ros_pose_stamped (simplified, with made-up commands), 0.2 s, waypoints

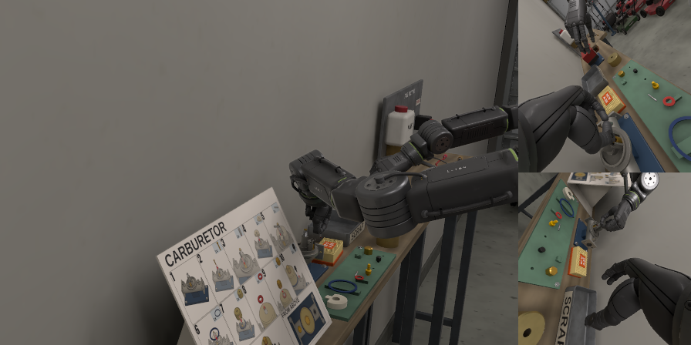R 504 -269 144, 42 -15 -89, 52 84 11, 62, tips 13 3 105, 20 78 105, 5 77 106, -8 34 55, -18 33 50. L 567 -18 102, 5 -3 -100, -3 100 -3, 0, tips 15 -30 91, 16 -44 91, 5 -37 59, -8 -34 52, -18 -33 48. Base. Camera 95 1419 661, 39 -88 -27, -91 -42 5
right_pose: {position: {x: 0.5043, y: -0.2693, z: 0.1438}, orientation: {x: 0.278, y: 0.932, z: -0.010, w: 0.231}}
right_gripper: {position: 0.0617}
right_thumb: {thumb_x: 0.0127, thumb_y: 0.0030, thumb_z: 0.1049}
right_index: {index_x: 0.0198, index_y: 0.0778, index_z: 0.1054}
right_middle: {middle_x: 0.0053, middle_y: 0.0767, middle_z: 0.1056}
right_ring: {ring_x: -0.0081, ring_y: 0.0335, ring_z: 0.0552}
right_little: {little_x: -0.0179, little_y: 0.0331, little_z: 0.0499}
left_pose: {position: {x: 0.5668, y: -0.0179, z: 0.1023}, orientation: {x: -0.017, y: 0.999, z: -0.013, w: 0.026}}
left_gripper: {position: 0.0000}
left_thumb: {thumb_x: 0.0149, thumb_y: -0.0304, thumb_z: 0.0910}
left_index: {index_x: 0.0163, index_y: -0.0439, index_z: 0.0914}
left_middle: {middle_x: 0.0054, middle_y: -0.0365, middle_z: 0.0594}
left_ring: {ring_x: -0.0082, ring_y: -0.0341, ring_z: 0.0524}
left_little: {little_x: -0.0179, little_y: -0.0329, little_z: 0.0476}
base: {forward: 0.0000, left: 0.0000, turn_left: 0.000}

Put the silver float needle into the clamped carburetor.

right_gripper: {position: 0.0605}
right_thumb: {thumb_x: 0.0127, thumb_y: 0.0039, thumb_z: 0.1049}
right_index: {index_x: 0.0198, index_y: 0.0764, index_z: 0.1054}
right_middle: {middle_x: 0.0054, middle_y: 0.0765, middle_z: 0.1056}
right_ring: {ring_x: -0.0081, ring_y: 0.0336, ring_z: 0.0548}
right_little: {little_x: -0.0177, little_y: 0.0331, little_z: 0.0501}
left_pose: {position: {x: 0.5792, y: -0.0058, z: 0.1014}, orientation: {x: 0.033, y: 0.999, z: -0.014, w: 0.025}}
left_gripper: {position: 0.0005}
left_thumb: {thumb_x: 0.0152, thumb_y: -0.0321, thumb_z: 0.0903}
left_index: {index_x: 0.0163, index_y: -0.0429, index_z: 0.0914}
left_middle: {middle_x: 0.0054, middle_y: -0.0365, middle_z: 0.0593}
left_ring: {ring_x: -0.0083, ring_y: -0.0345, ring_z: 0.0529}
left_little: {little_x: -0.0177, little_y: -0.0329, little_z: 0.0475}
base: {forward: -0.0001, left: 0.0000, turn_left: 0.000}
